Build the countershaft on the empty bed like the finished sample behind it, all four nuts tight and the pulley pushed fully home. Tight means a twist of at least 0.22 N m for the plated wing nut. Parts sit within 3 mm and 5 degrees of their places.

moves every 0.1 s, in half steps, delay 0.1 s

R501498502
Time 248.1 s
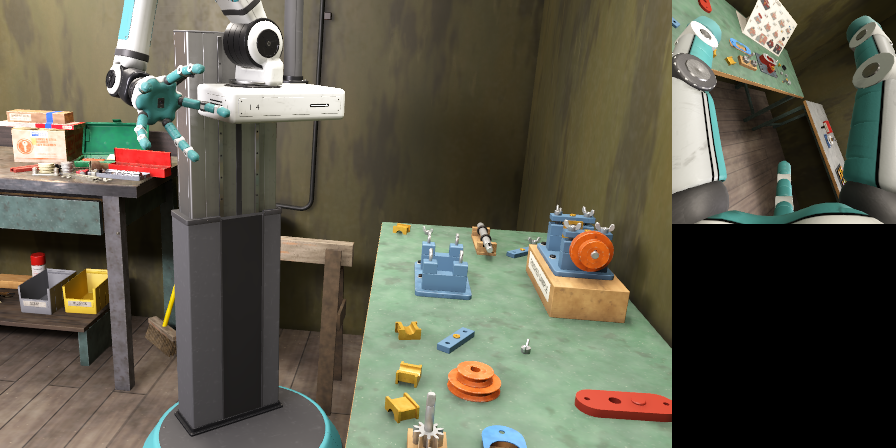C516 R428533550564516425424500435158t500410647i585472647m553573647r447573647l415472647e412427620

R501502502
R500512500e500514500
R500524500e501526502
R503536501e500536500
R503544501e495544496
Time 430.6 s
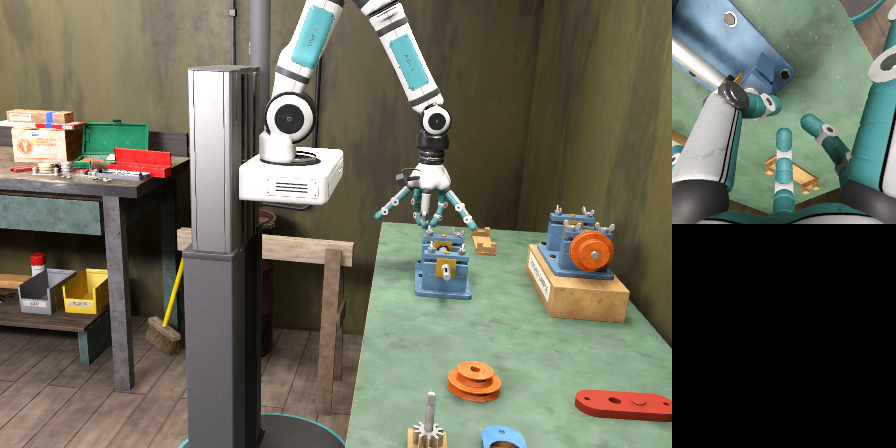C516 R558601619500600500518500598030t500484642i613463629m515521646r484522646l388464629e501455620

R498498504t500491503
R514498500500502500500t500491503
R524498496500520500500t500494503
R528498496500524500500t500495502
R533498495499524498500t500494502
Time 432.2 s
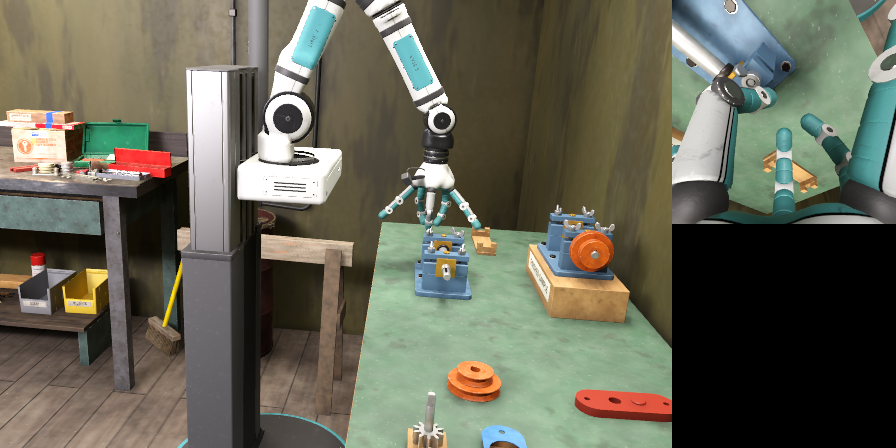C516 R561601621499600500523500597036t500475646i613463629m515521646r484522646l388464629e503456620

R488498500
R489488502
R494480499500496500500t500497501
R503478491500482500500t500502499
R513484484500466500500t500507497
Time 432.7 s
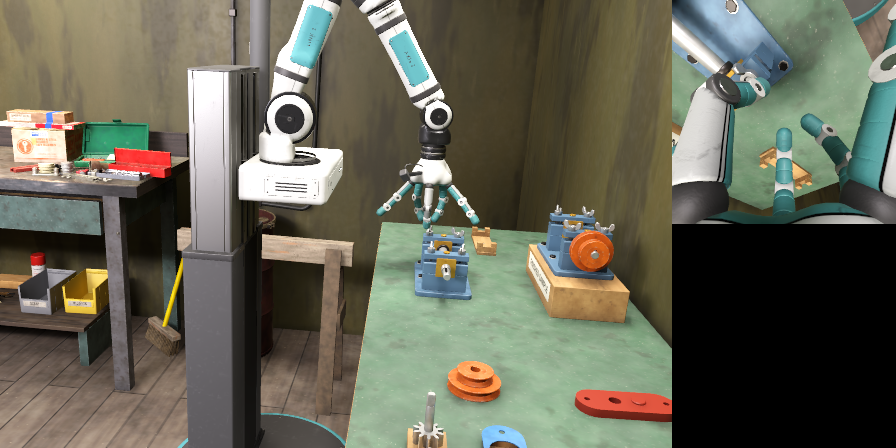C516 R560598621500600500518500598042t500465649i613463629m515521646r484522646l388464629e499454620

R518492481500460500500
R520498482500458500500t500505498
R518500481500458500500
R518500481500458500500t500501500
R518502481502458499500
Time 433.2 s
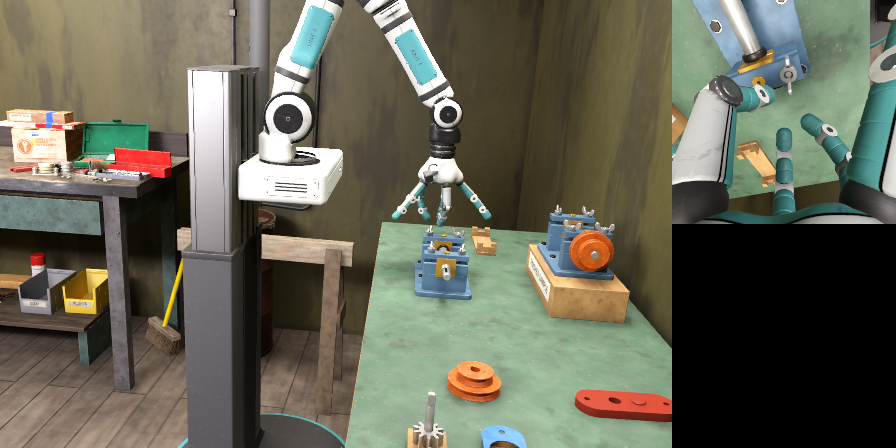C516 R565597616500600500479500598037t500473646i613463629m515521646r484522646l388464629e501455619

R515510483500462500500
R510516489500476500500
R502520496
R501514504
R502504513500504500500
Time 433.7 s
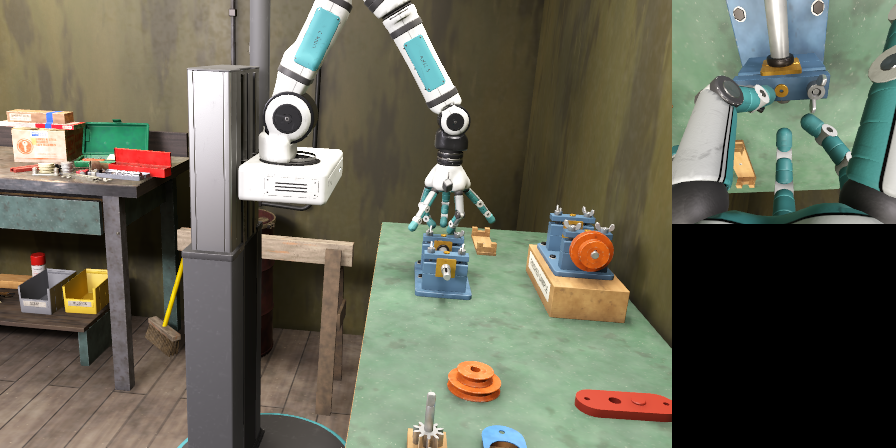C516 R569601614500600500457499590037t500473647i613463629m515521646r484522646l388464629e507457618

R507498514500518500500
R515498512499532498500
R519498511499538498500
R524498511502540499500
R529498507502540499500
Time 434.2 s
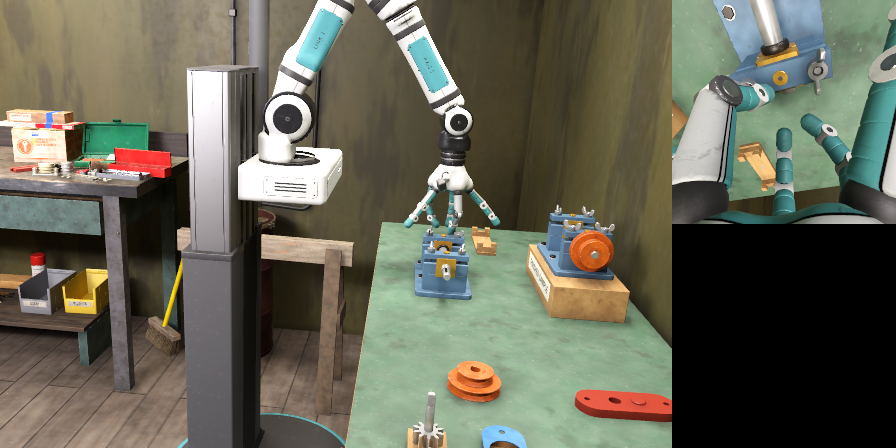C516 R571601617499600500481500598038t500471647i613463629m515521646r484522646l388464629e509458619

R532498505501538497500t500503499
R534498501501538497500
R536498500501538497500
R540498495501542497500
R544496490499544496500t500503499
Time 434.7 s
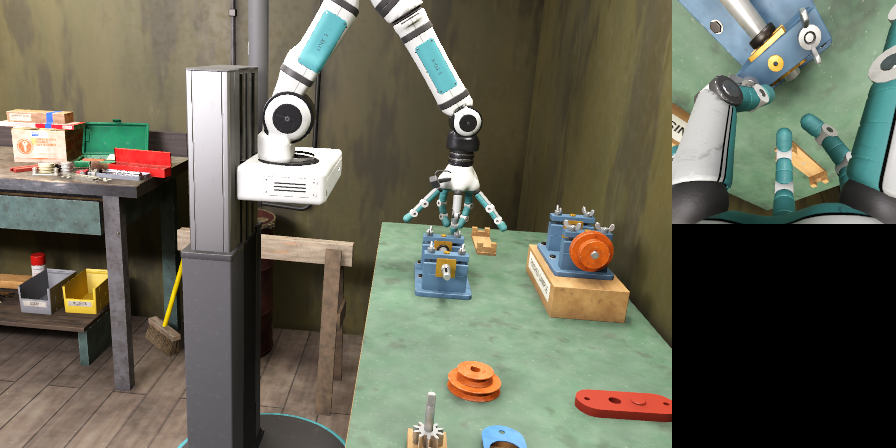C516 R576601618498600500520500598038t500472647i613463629m515521646r484522646l388464629e513460619

R541496490499530496500
R534496490499514496500
hold
hold
hold
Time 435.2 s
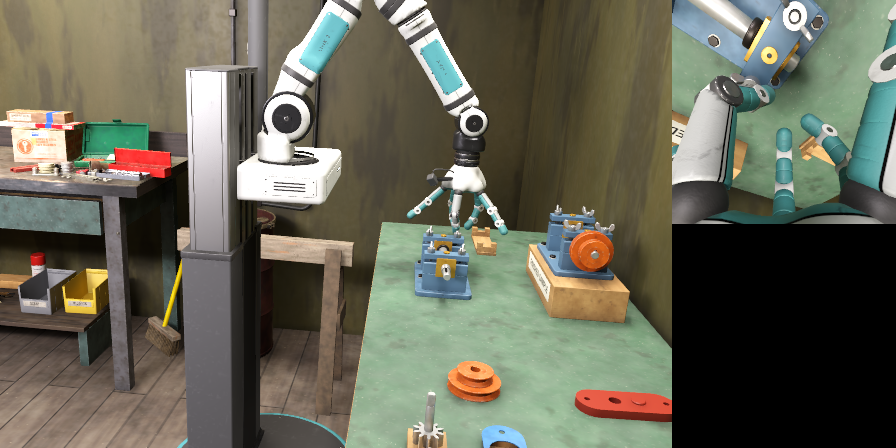C516 R579602618498600500542501591037t500473647i613463629m515521646r484522646l388464629e516461619

R514496496
R502496499
R494496502
R489496502
R489492502
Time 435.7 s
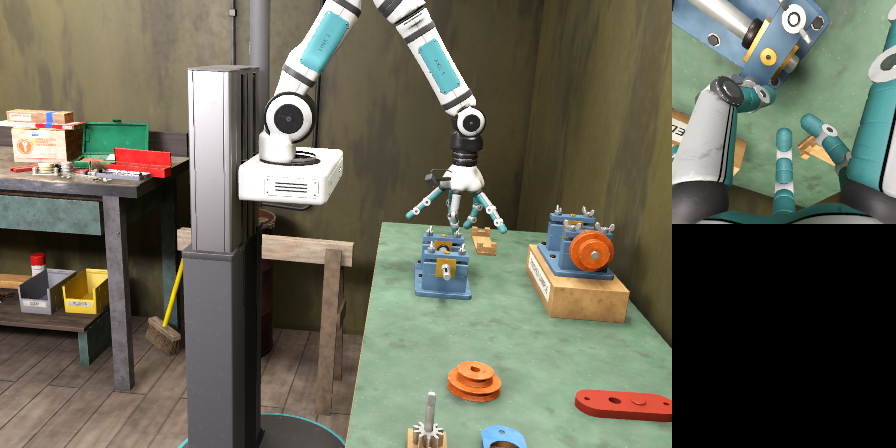C516 R578601618500600500541500591037t500473646i613463629m515521646r484522646l388464629e514460619

R493486500
R496474498t500499500
R499460498
R499452498
R496454498
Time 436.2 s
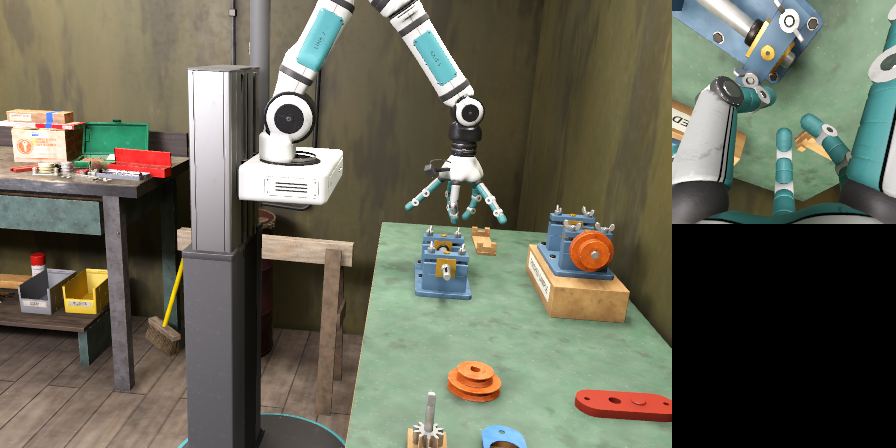C516 R577595619500600500540500592036t500474646i613463629m515521646r484522646l388464629e509458620

R496468498
R499482498
hold
hold
hold
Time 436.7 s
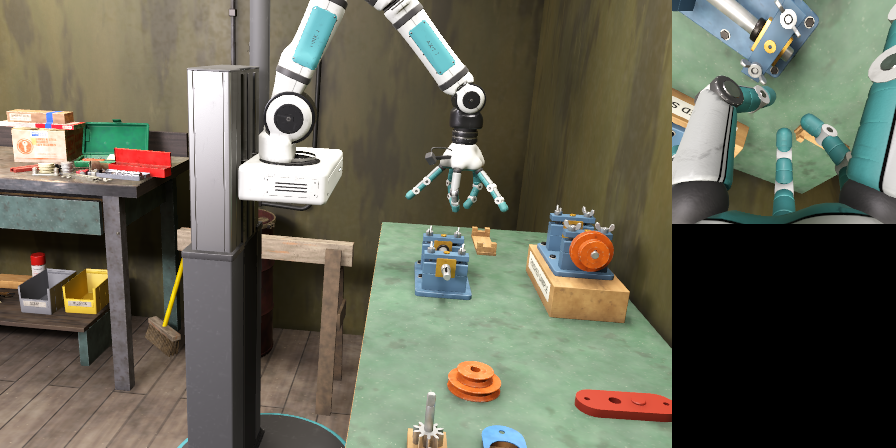C516 R577589619500600500540500592037t500474646i613463629m515521646r484522646l388464629e503456620

B500499500
B499495500
R496498498 B497490500
B496485500
B495480500
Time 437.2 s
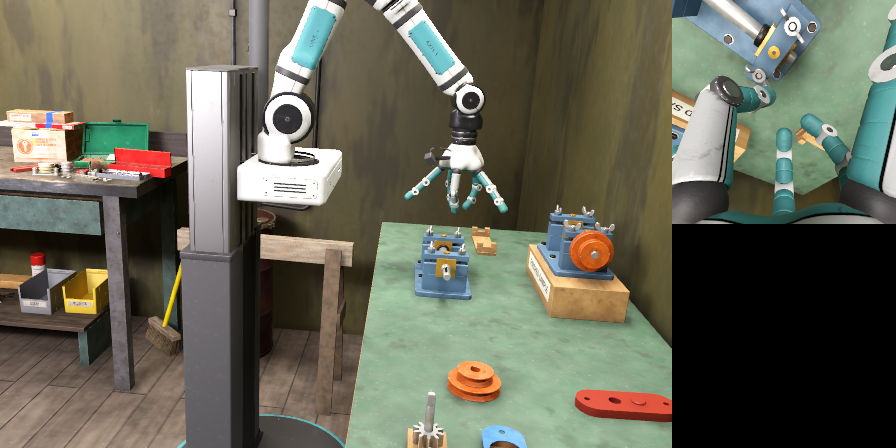C516 R576589616500600500540500592037t500474646i613463629m515521646r484522646l388464629e502456618

B494475500
B492470500
B491465499
B490461499
B490457500
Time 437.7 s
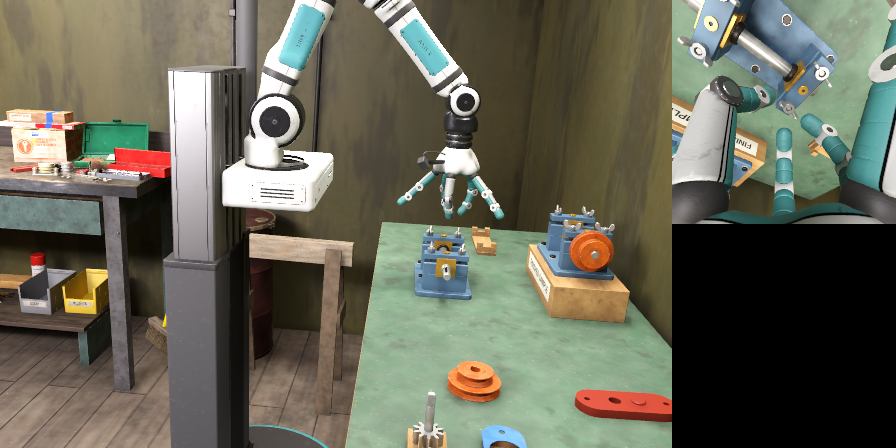C516 R570589600500600500540500592037t500474646i613463629m515521646r484522646l388464629e497456603

B489454500
B487450500
B486447499
B486444499
B485441500
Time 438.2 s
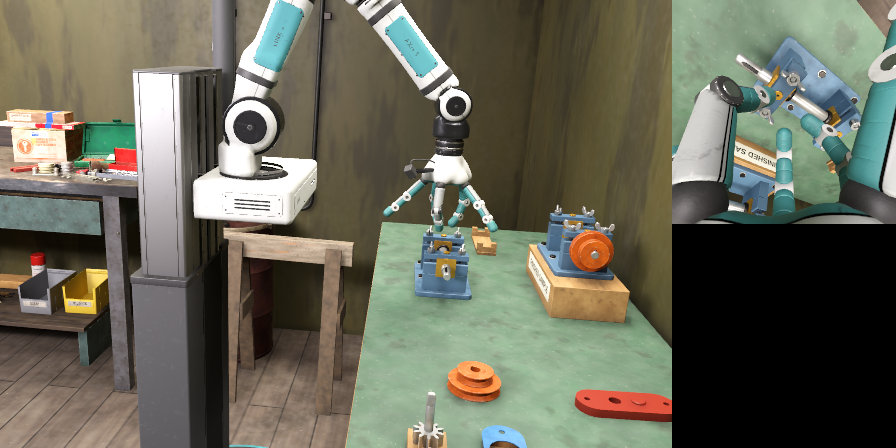C516 R560589574500600500540500592037t500474646i613463629m515521646r484522646l388464629e487456578

B484439500
B484437499
B484436499
B484435500
B484434500
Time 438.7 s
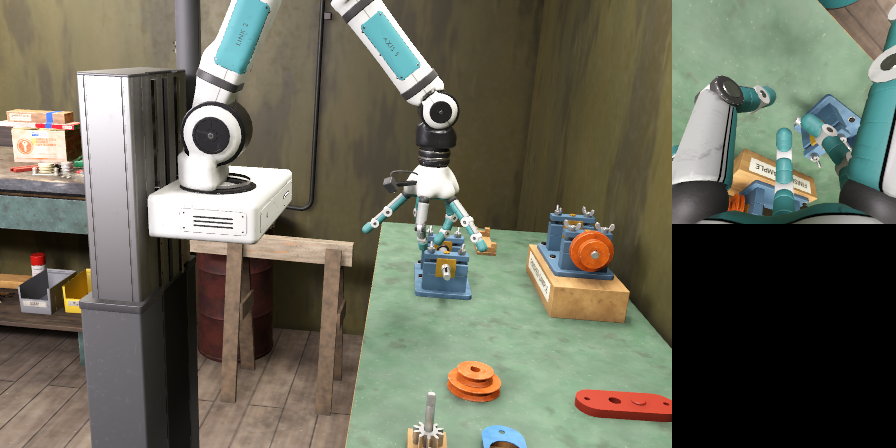C516 R547589540500600500540500592037t500474646i613463629m515521646r484522646l388464629e474456545

B483434499
B483434499
B483435500
B484436500
B484437499
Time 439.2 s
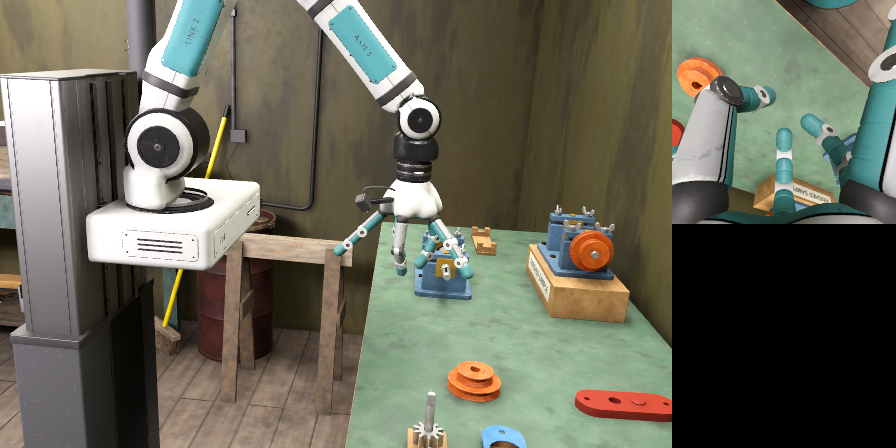C516 R533589505500600500540500592037t500474646i613463629m515521646r484522646l388464629e460456510

B485439499
B485441500
B486444500
B486447499
B487450499
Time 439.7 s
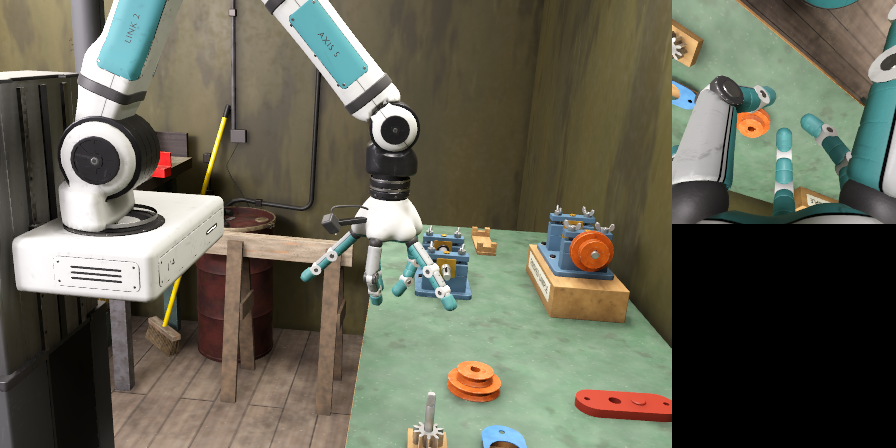C516 R520589473500600500541500591037t500474646i613463629m515521646r484522646l388464629e447456477

B488453500
B490457500
B490461500
B491466500
B492470500
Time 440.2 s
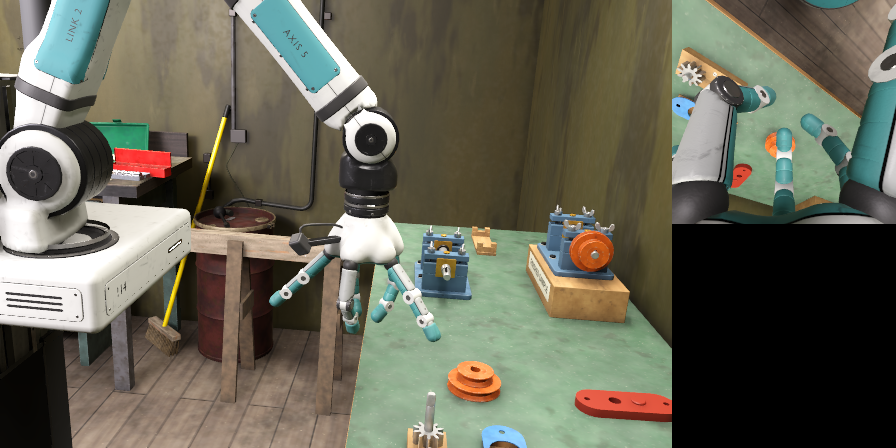C516 R511589449500600500541500591037t500474646i613463629m515521646r484522646l388464629e438456453

B494475499
B495480499
B496485500
B498490500
B499495500
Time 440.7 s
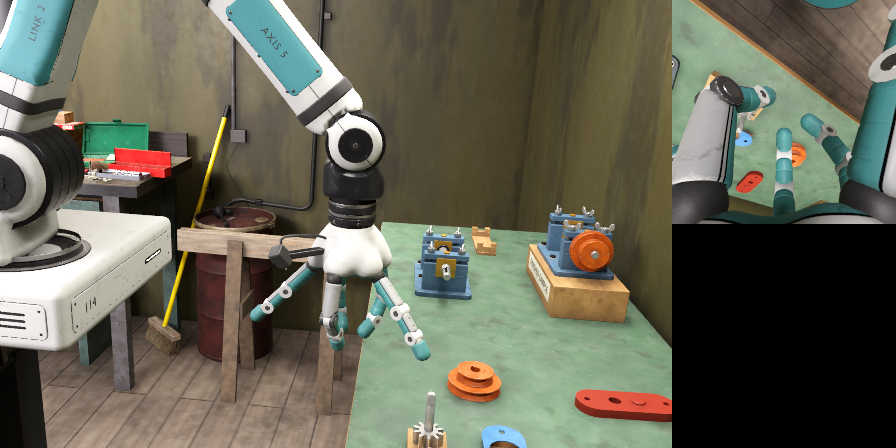C516 R506589438500600500541500591037t500474646i613463629m515521646r484522646l388464629e433456440

hold
hold
hold
hold
Rt500498500m501501500r499501500
R500490500501504490500t500495500m503504500r497504500
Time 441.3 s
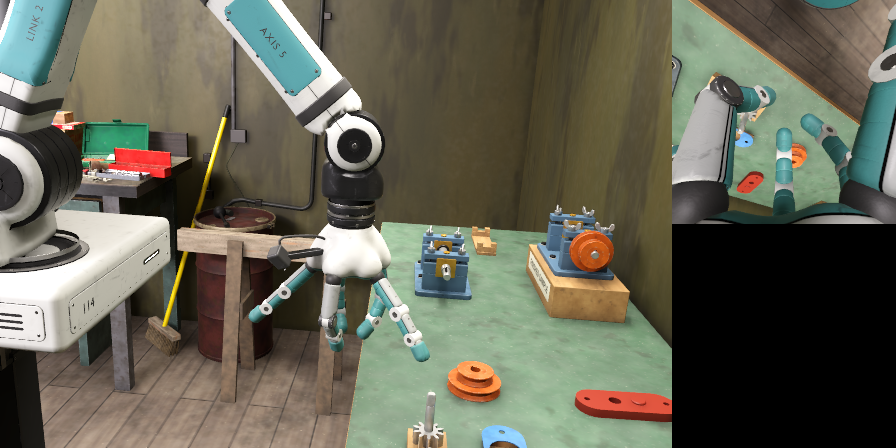C516 R506589437500600500541500591037t500474646i613463629m515521646r484522646l388464629e432456439

R505482504501510480500t500492500m505507500r495506500
R517480515505526471500t500490500m506509500r494508500
R531482525508544464500t500490500m506509500r494508500
R544490534516558466500
R552496540524564470500
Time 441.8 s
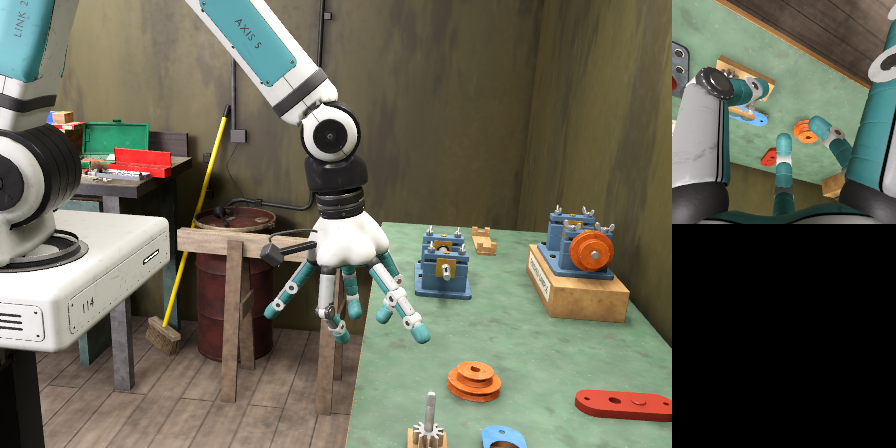C516 R511585441521598500557488581058t500462646i613463629m521530646r478530646l388464629e424453440

R559498543528568477500
R563498545532572484500
R566500546537576490500
R568502549539576498500
R568508549538576504500
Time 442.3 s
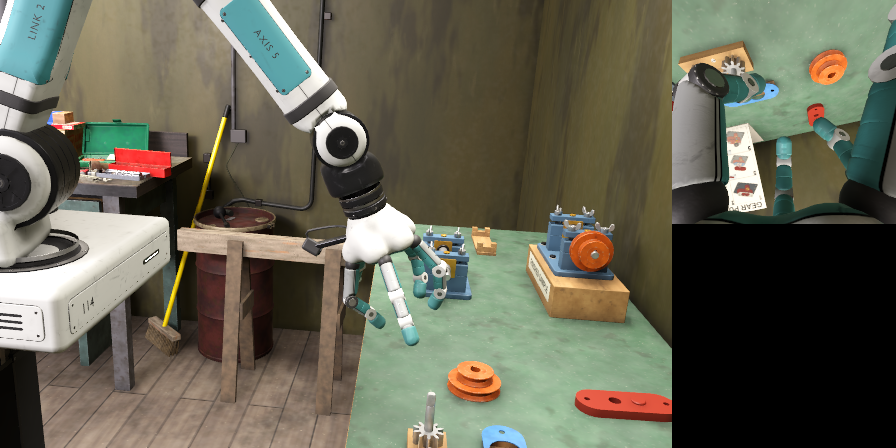C516 R529585453541591504589459522065t500459646i613463629m524533646r476533646l388464629e431456443

R568522549535576510500
R567536547533576514500
R566550546529576519500
R566562546525574527500
R561564542516568532500
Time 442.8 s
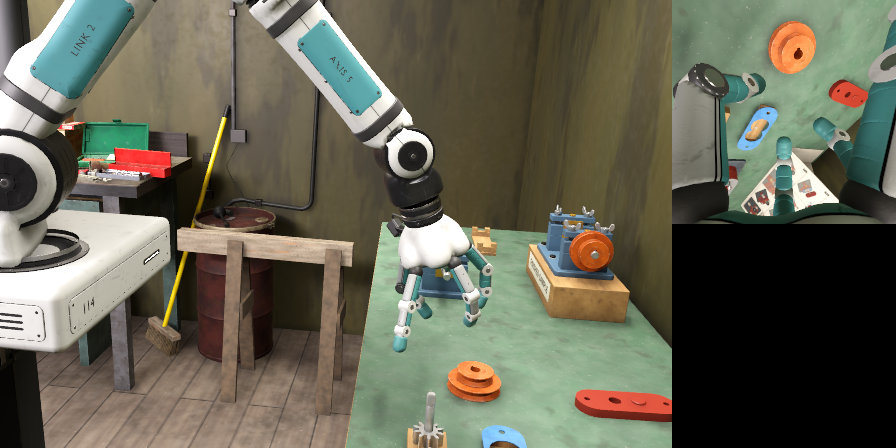C516 R548593467534594505580475445065t500459646i613463629m524533646r476533646l388464629e452466449

R549560535507558536500
R536546526501544535500
R521526515497528528500
R509508503498512518500
R502500499500504507500
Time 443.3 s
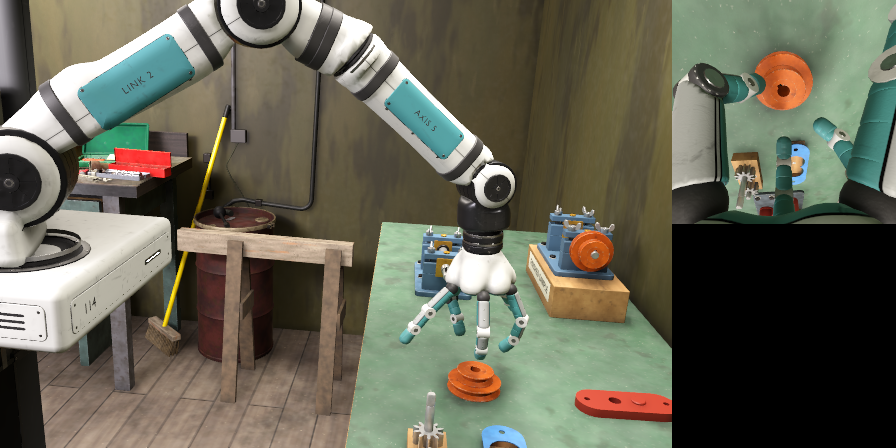C516 R560608476503600500547499412065t500459646i613463629m524533646r476533646l388464629e474489456

R499498498
hold
hold
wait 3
R499496498
hold
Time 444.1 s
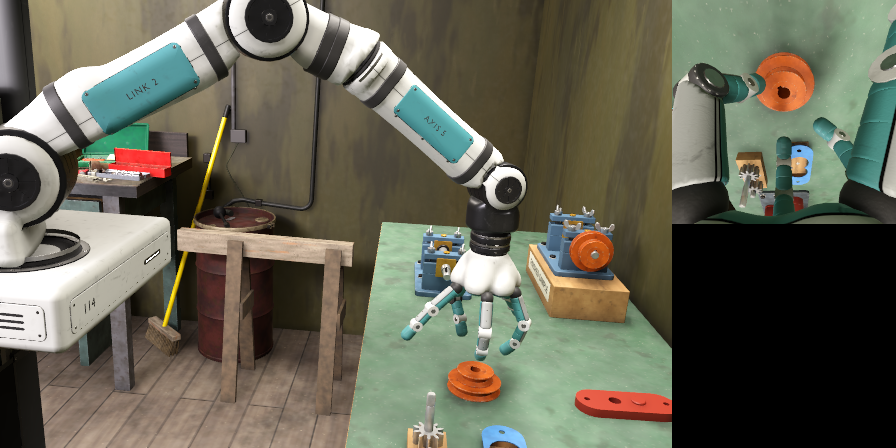C516 R560608476500600500546500411065t500459646i613463629m524533646r476533646l388464629e476491457

hold
R496502498
R496510498
R497526499
R497542499
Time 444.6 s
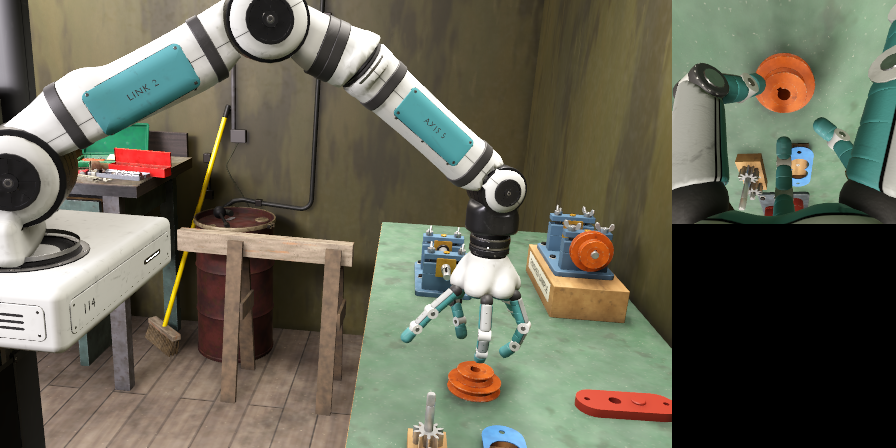C516 R560610476500600500546500411065t500459646i613463629m524533646r476533646l388464629e476492457

R497548499
R499544498
R496532498
R496516498
R496504498
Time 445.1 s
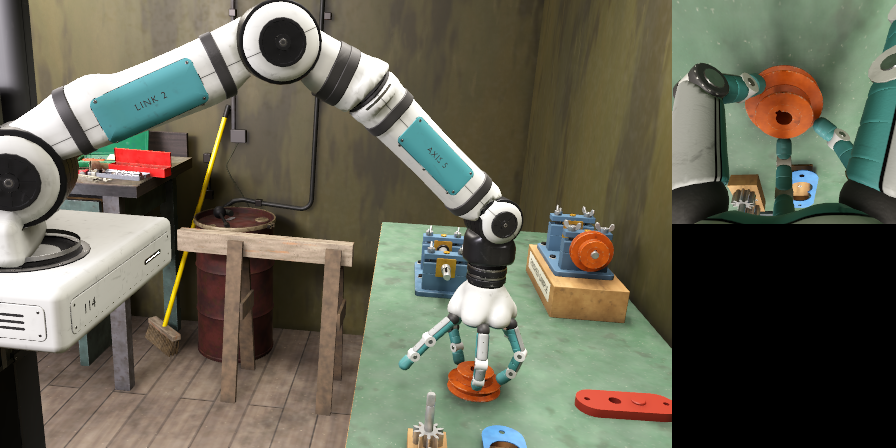C516 R560622476500600500546500411065t500459646i613463629m524533646r476533646l388464629e480498458

hold
R499498498
Rm500499500r501499500
Rt500504500m498496500r502497500
hold
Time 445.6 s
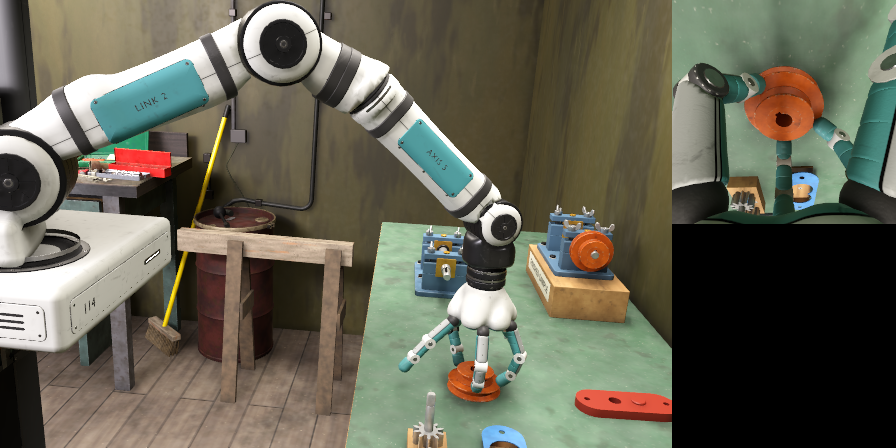C516 R560622476500600500546500411065t500459646i613463629m524533646r477532646l388464629e480499458

Rm498497500r502497500
Rt500504500m498497500r502497500
Rm498497500r502497500
Rt500504500m498497500r502497500
Rt500504500m497497500r502497500
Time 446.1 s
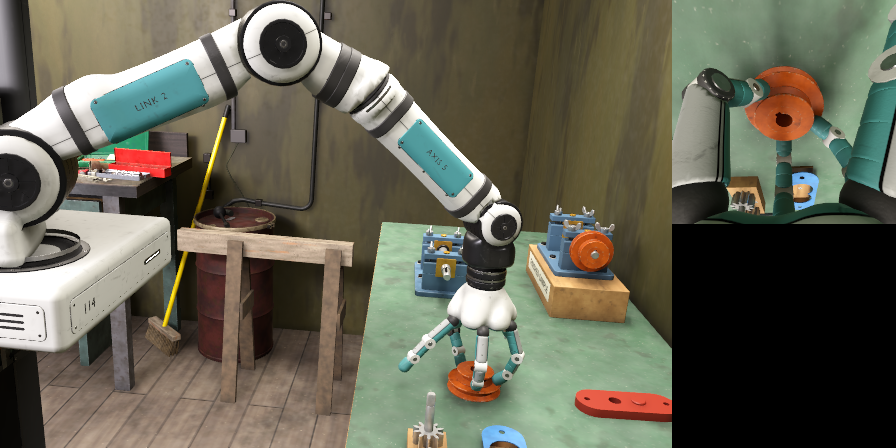C516 R560622476500600500546500411053t500465646i613463629m521528646r480528646l388464629e480499458

Rt500501500m497497500r503497500
Rm500501500r500499500
Rt500513495i498501502m494491496r507491496l502501502
Rt500526487i495502504m487482490r513482490l505502505
Rt500533480i493502506m482475483r518475483l506502505
Ri494502505l506502505
Rt500530482i494502505m482474483r518475483l506502505
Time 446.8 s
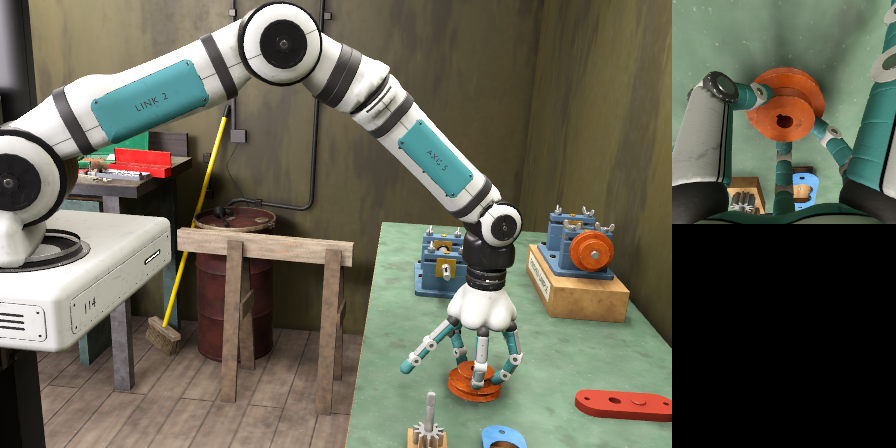C516 R560622476500600500546500411045t500471645i608465633m518526646r482525646l391465633e480499458

Ri494502505l506502505
Ri494502504l506502504
Ri494502504l506502504
R499490498t500529483l505501503
R497482499i495502503l506502504
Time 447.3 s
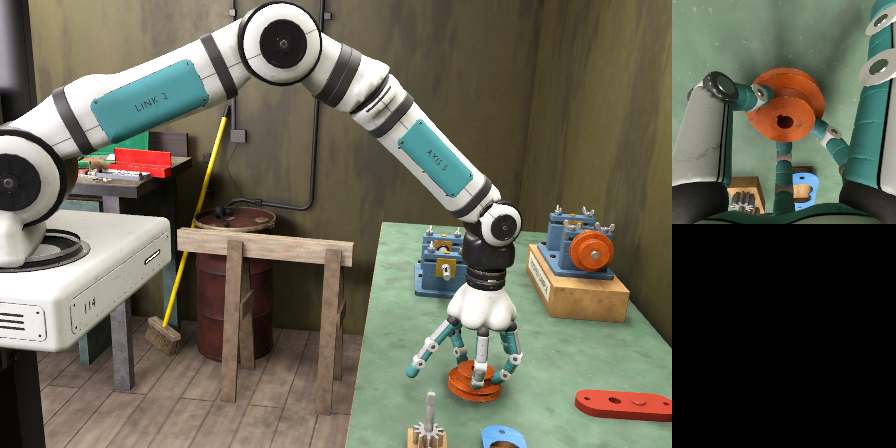C516 R560622476500600500546500411044t500471644i599468640m518526646r482525646l400468640e480499458

R497464502503500501500
R498448508506500501500
R500442522515504505500i496501502
R499448539527508509500
R499468558539510513500
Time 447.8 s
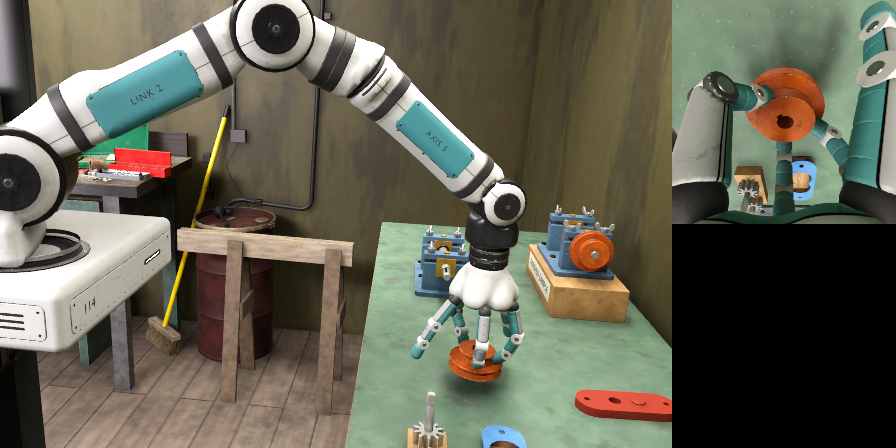C516 R560613479498600506544506411044t500471644i594470643m518526646r482525646l406470644e478494457

R499484572548512514500i498501501
R499496579556512516500
R500498584559512514500
R500500584561512513500i498501501r519475483
R496500586563512512500
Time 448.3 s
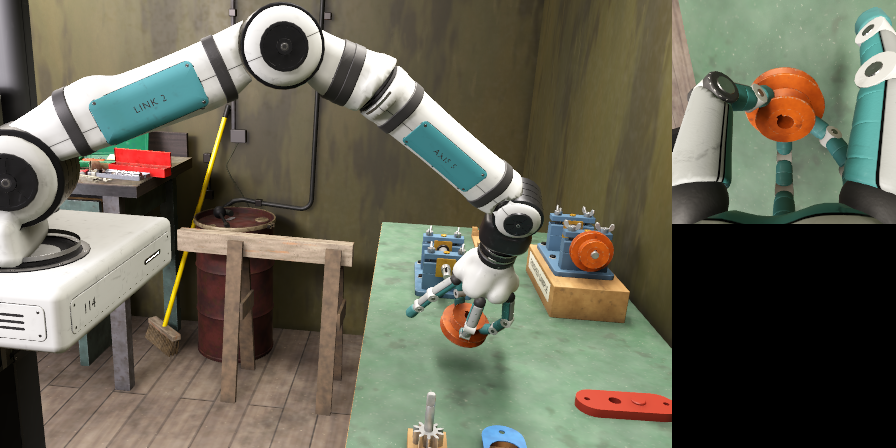C516 R561608501489586550531550420044t500471644i591471644m518526646r482525646l406470644e482500454

R496502586563514509500
R496502586561516506500
R496502586560518504500
R496502586559518502500
R495504584554520498500t500528484m481473482
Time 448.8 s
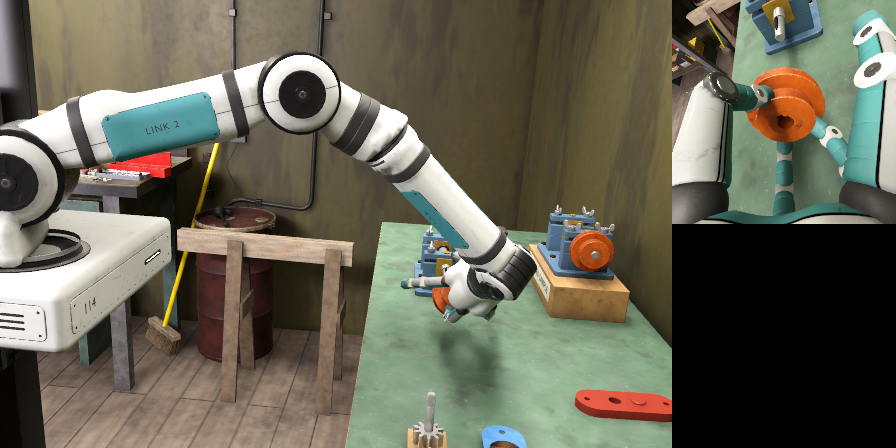C516 R561608526493545589518589457044t500472644i590471645m518526646r482526646l406470644e487515455

R495504580548522497500
R494512568538520496500
R495518551528516496500
R495520529517510496500
R494516513508504497500
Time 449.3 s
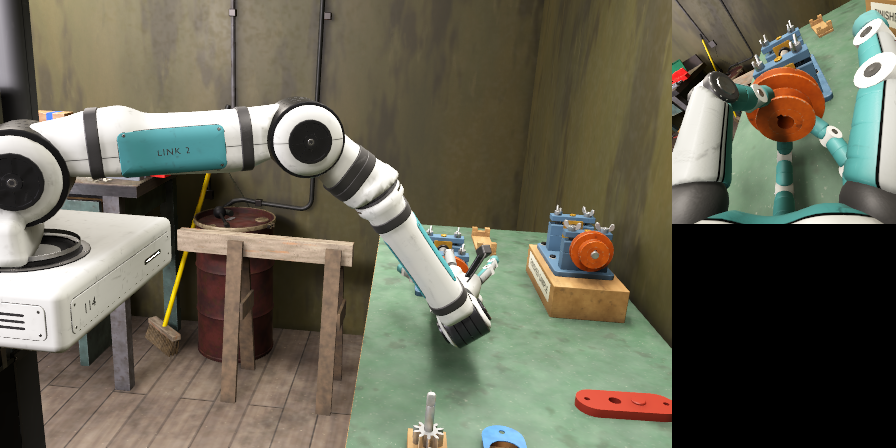C516 R561610546511506599516598492044t500472644i590471645m518526646r482526646l406470644e488530465

R498506504503502498500
hold
hold
R496498498
hold
hold
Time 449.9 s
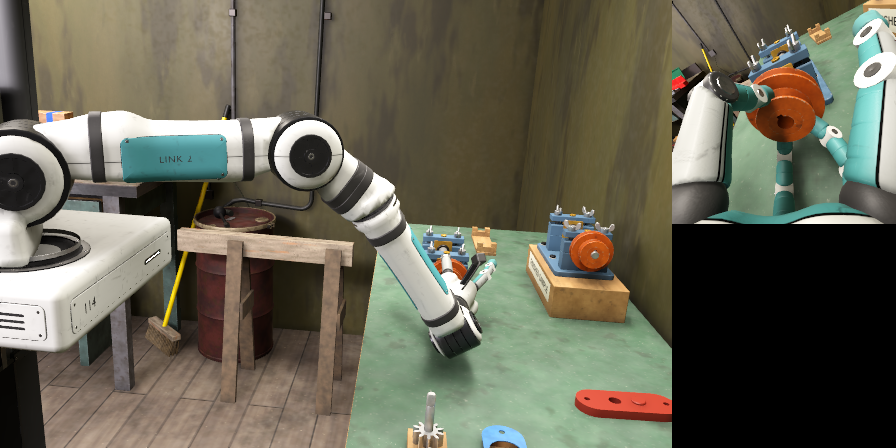C516 R561612548513503599518598495044t500472644i590471645m518526646r482526646l406470644e488534466

R496498501
R496502505t500527485m481473481r519474482
R497504507
R497502507501500497500
R498498508
R499496510
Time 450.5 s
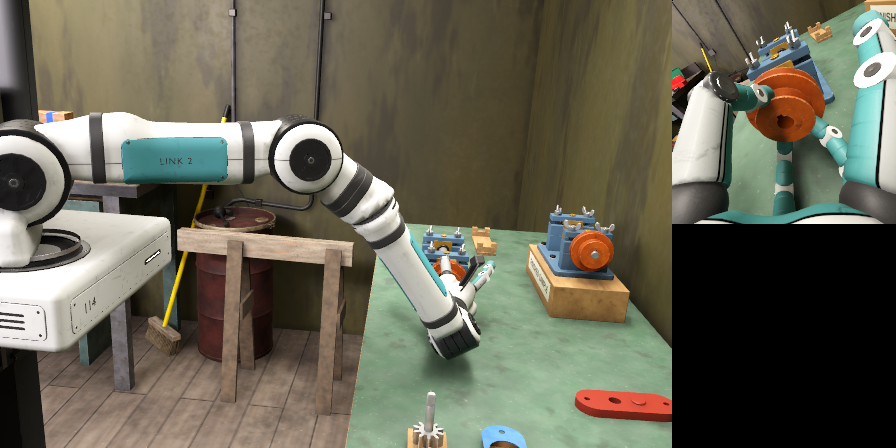C516 R561614550513503599518598495044t500471644i590471645m518526646r482526646l406470644e488535467

R499494510500500500500
R499494510
R500494514
R500496519
R501496523t500530482m482474483r518475483
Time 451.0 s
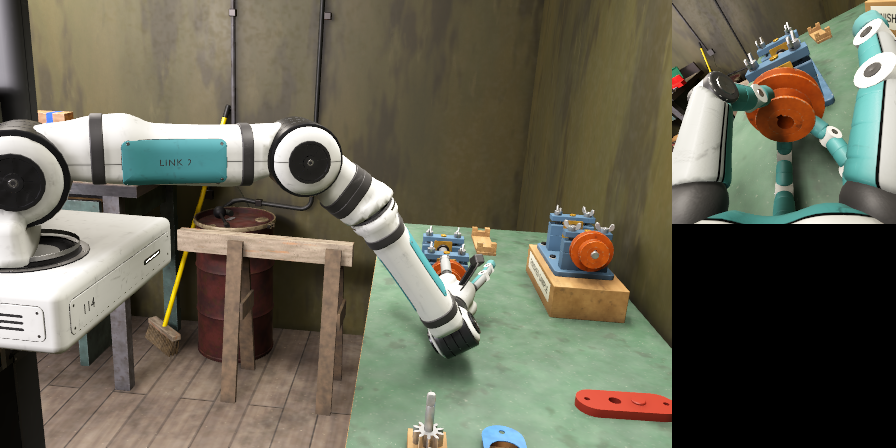C516 R561614551513503599518598495044t500472644i590471645m518526646r482526646l406470644e488536468

R500496529
R499496532499498503500
R498498501500500500500 B500500500
R496498501t500527485m483473484
R497496502499500498500
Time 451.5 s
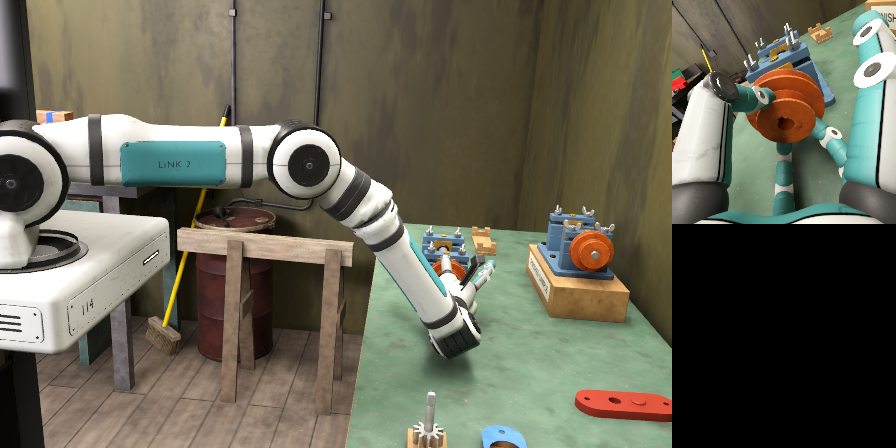C516 R561614551513502599518598496044t500474643i590471645m517527646r482526646l406470644e488537467

hold
hold
hold
R494494502500498500500
hold
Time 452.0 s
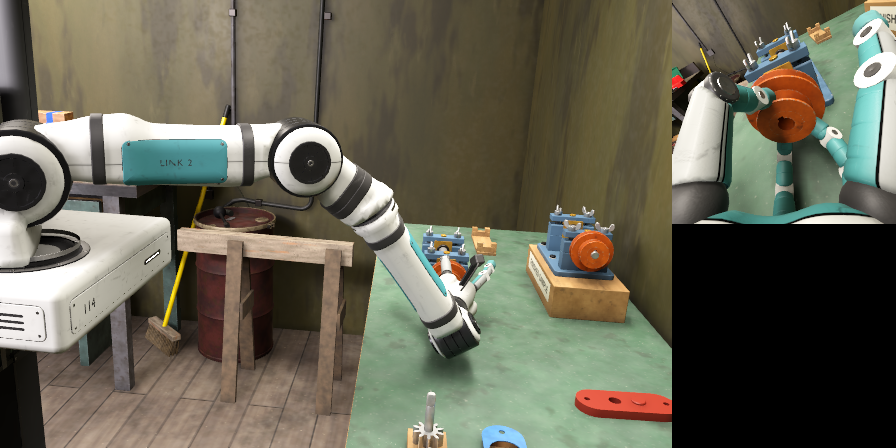C516 R561614551513503599518598495044t500474643i590471645m518527646r482527646l406470644e488536467

R494496499
hold
R497494499
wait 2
R498496501
R499496503
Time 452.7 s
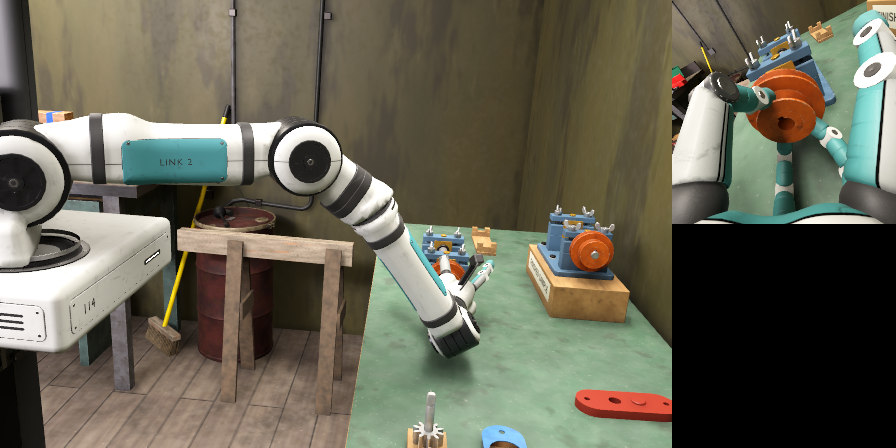C516 R561614551512503599518598495044t500474643i590471645m518527646r482527646l406470644e488536467

hold
hold
hold
R494496499
R496496501
R497494499
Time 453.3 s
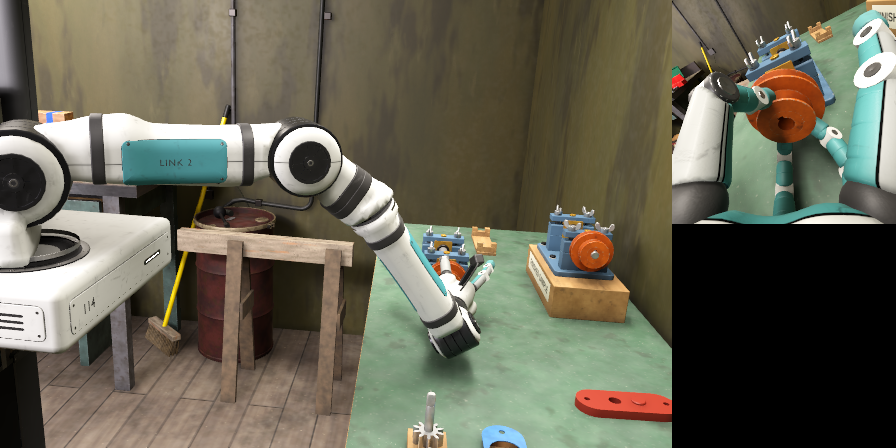C516 R561614551513503599518598495044t500474643i590471645m518527646r482527646l406470644e488536467

R498492497
R499492498
R501494502
hold
R499496503
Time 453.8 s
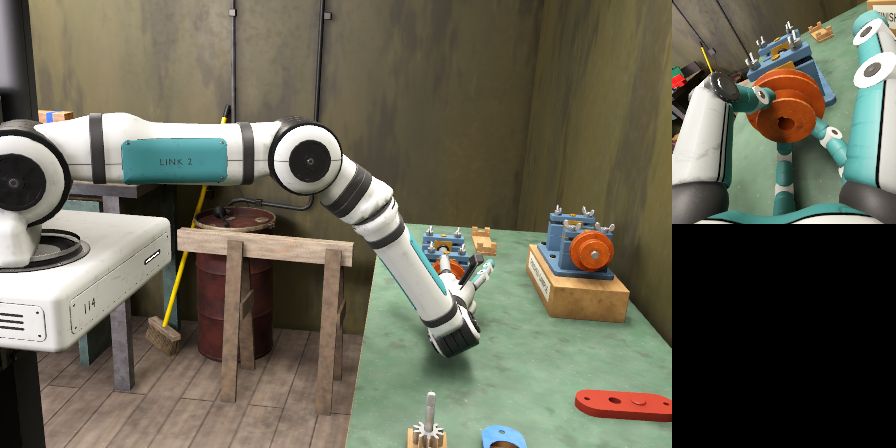C516 R561613551512503599518598495044t500474643i590471645m518527646r482527646l406470644e488536467

hold
R497496499
R499496498
R499498498
R498500497t500527484m482473483r517473483
R496500498
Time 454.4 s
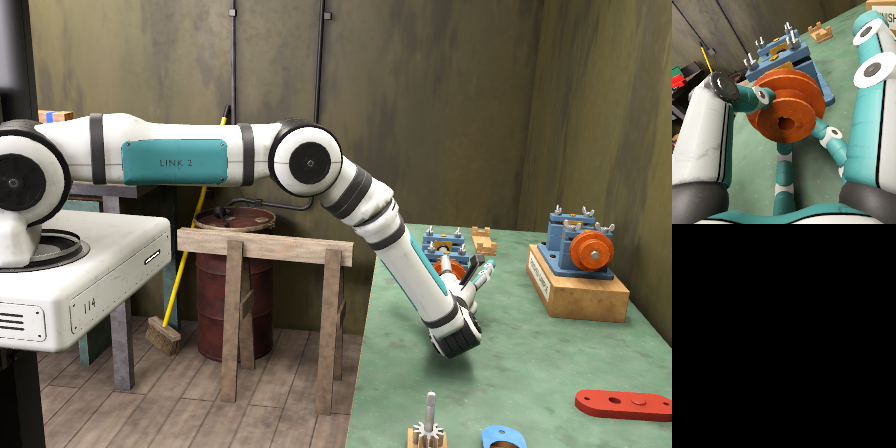C516 R561614551512503599518598495044t500474643i590471645m518527646r482527646l406470644e488536467

R498498501
R498496504
hold
hold
hold
R494496499
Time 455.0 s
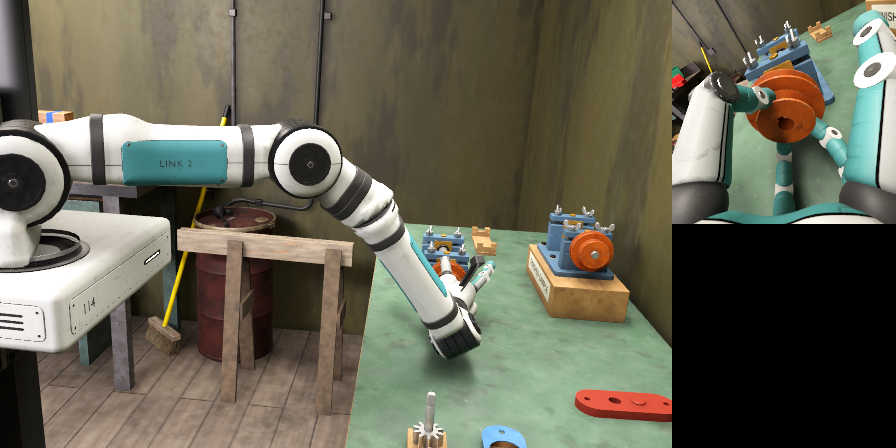C516 R561614551513503599518598495044t500474643i590471645m517527646r481526646l406470644e488537467

R494496502
R494496499
R494494499
R496492501
R499494503
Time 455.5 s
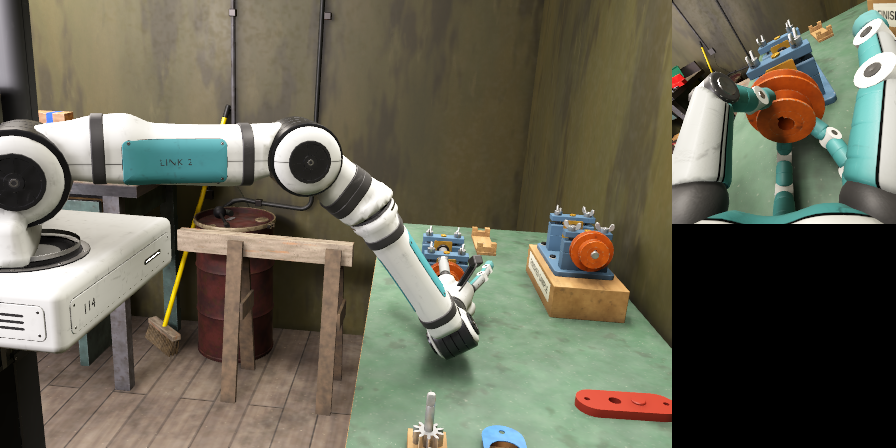C516 R560614551512503599518598495044t500474643i590471645m517528646r481526646l406470644e488536467

R499494503
hold
R499496503
R498494501
R497492499
hold
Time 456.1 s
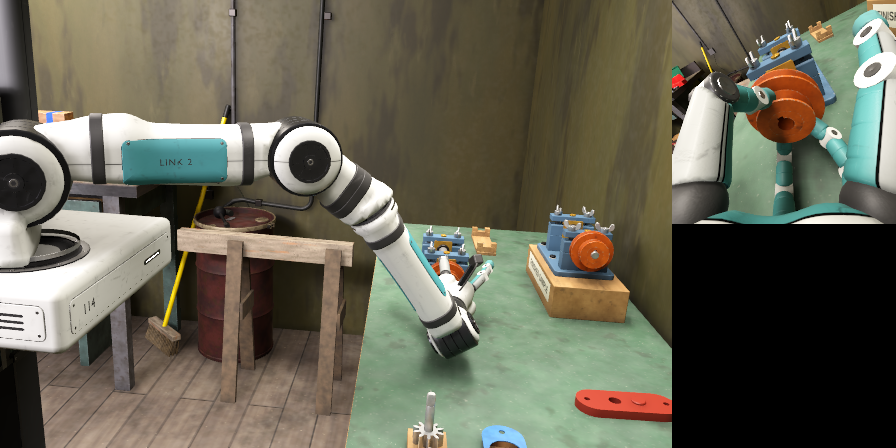C516 R561614551512503599518598495044t500474643i590471645m517528646r481526646l406470644e488536467

R499490498
hold
R498494501
R499498503
hold
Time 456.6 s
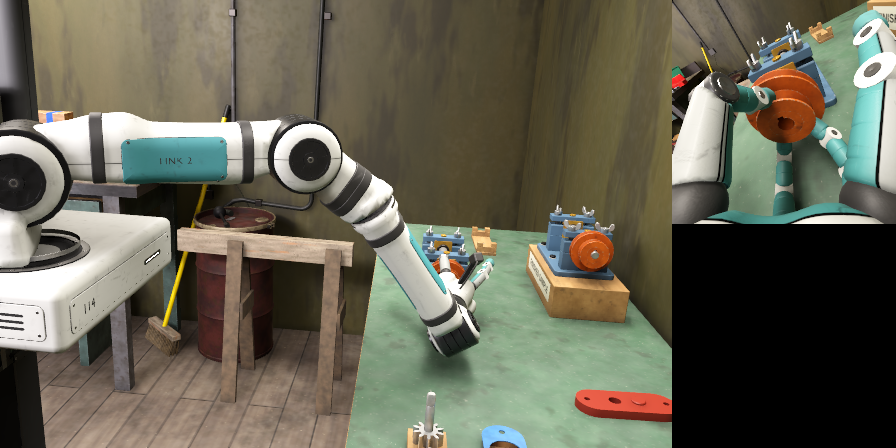C516 R561613551512503599518598495044t500474643i590471645m517527646r481526646l406470644e488535467

R498498504
R498498501
R500496500
R500494500
R499492498
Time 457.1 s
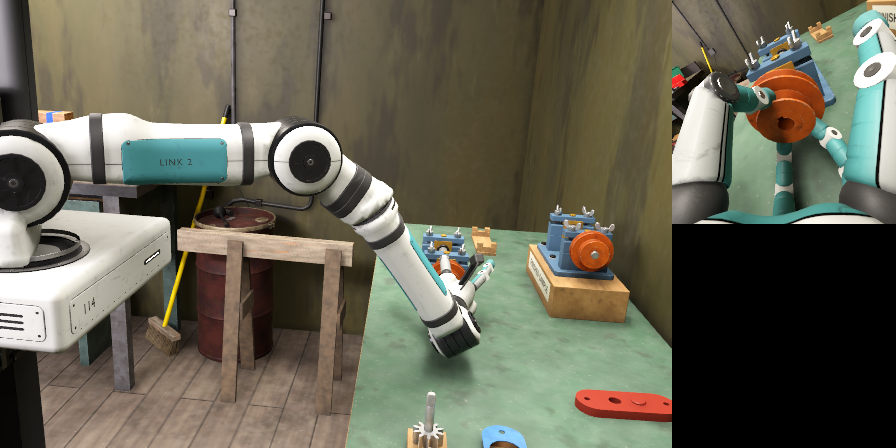C516 R561613551512503599518598495044t500474643i590471645m517528646r481526646l406470644e488536467

R501494497
R500496500
R498498501
R498496504
R496496505
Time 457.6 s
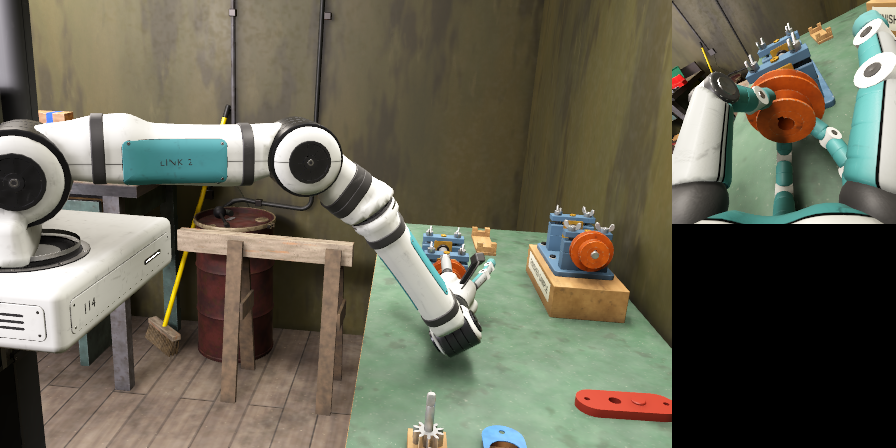C516 R561613552512503599518598495044t500474643i590471645m517527646r481526646l406470644e488536467

R496496505
R497496507
hold
R498498504t500527483m483473483r518474483
R497498507
